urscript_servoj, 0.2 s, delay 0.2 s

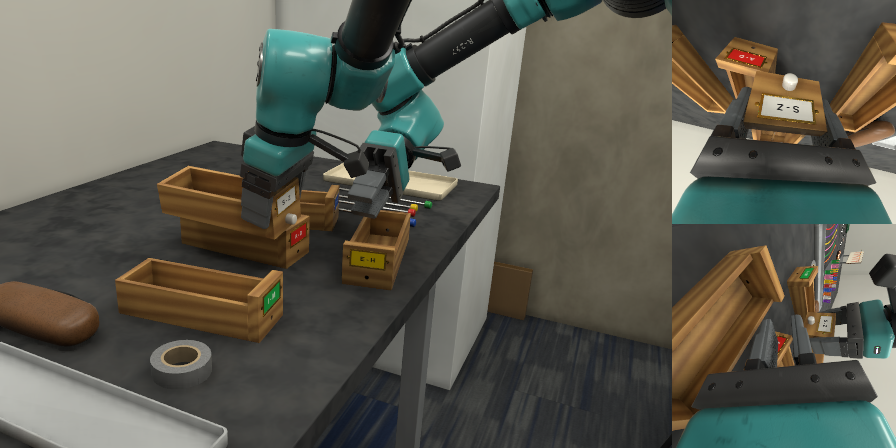R joints -7 62 69 45 68 -29, 687 10 878, -22 85 -47, -12 46 88, 20. L joints -11 49 93 -38 31 57, 742 136 892, 27 -7 -96, -27 95 -15, 70. Camera 164 651 1163, 62 -69 -36, -74 -68 3
servoj([-0.1276, 1.0740, 1.1988, 0.7937, 1.1914, -0.5145]) # right
rq_move(199) # right
servoj([-0.1991, 0.8489, 1.6266, -0.6597, 0.5345, 0.9972]) # left
rq_move(66) # left

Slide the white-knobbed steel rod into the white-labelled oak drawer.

servoj([-0.1073, 1.0001, 1.2392, 0.4733, 1.0892, -0.3718]) # right
servoj([-0.1763, 0.8843, 1.6178, -0.8278, 0.6238, 1.0919]) # left
rq_move(93) # left
